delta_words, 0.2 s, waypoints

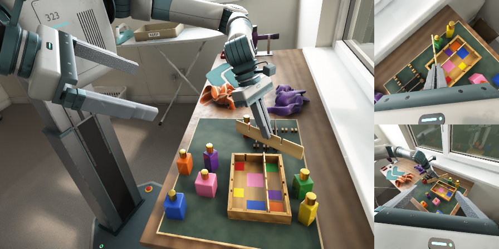R -117 177 394, 67 60 43, 33 28 -90, 128. L 177 462 574, 26 93 -27, -73 1 -68, 3. Camera 636, -8 56 82, 99 15 0

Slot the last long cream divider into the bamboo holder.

R right 0 tipaway 0 L left 30 up 4 near 23 cw 21 close 2
